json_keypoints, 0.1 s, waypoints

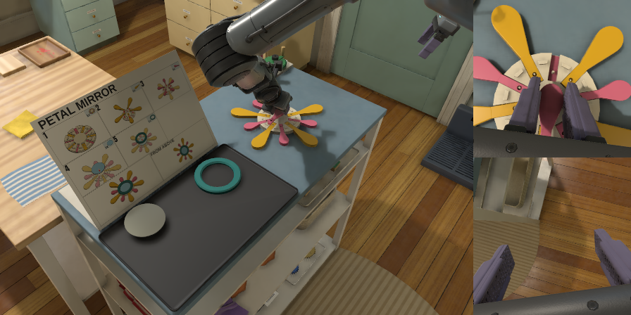R 404 -342 136, 22 29 -93, 74 -67 -3, 94. L 406 205 48, 34 -52 -79, -84 -55 0, 28. Base. Camera -431 747 813, 64 -30 -71, -42 -91 0
{"right": {"points": [377.1, -377.4, 247.4, 361.2, -304.3, 137.7, 446.0, -380.3, 133.9]}, "left": {"points": [364.7, 267.2, 142.5, 385.5, 192.0, 48.1, 425.9, 218.6, 48.3]}, "base": [0.0, 0.0, 0.000]}

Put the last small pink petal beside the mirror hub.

{"right": {"points": [376.9, -377.3, 247.9, 361.0, -304.1, 138.2, 445.9, -380.2, 134.4]}, "left": {"points": [368.0, 260.1, 141.5, 393.2, 187.7, 47.2, 425.3, 209.0, 47.3]}, "base": [0.3, 0.1, 0.000]}
